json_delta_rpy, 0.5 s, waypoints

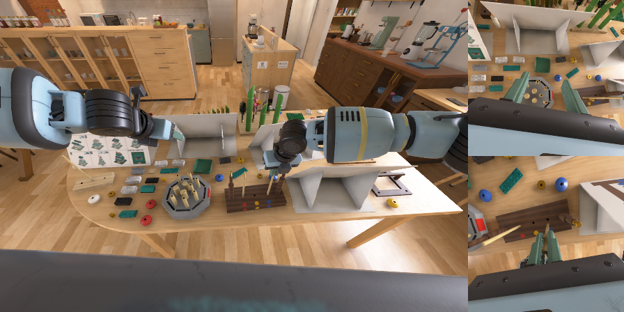R 490 -128 209, 21 4 -98, 18 -98 0, 7. L 497 229 362, 66 -9 -75, -13 -99 0, 60. Base. Head 3 45. Camera 112 4 672, 70 4 -71, 5 -100 0

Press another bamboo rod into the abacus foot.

{"right": {"position": {"x": 13.6, "y": 2.0, "z": -9.9}, "rotation": {"roll": -0.4, "pitch": 0.7, "yaw": 0.0}, "grip": 0.00}, "left": {"position": {"x": 0.0, "y": -0.1, "z": -0.1}}, "base": {"forward": -0.1, "left": 0.1, "turn_left": 0.0}, "head": {"pan": 0.1, "tilt": -0.2}}
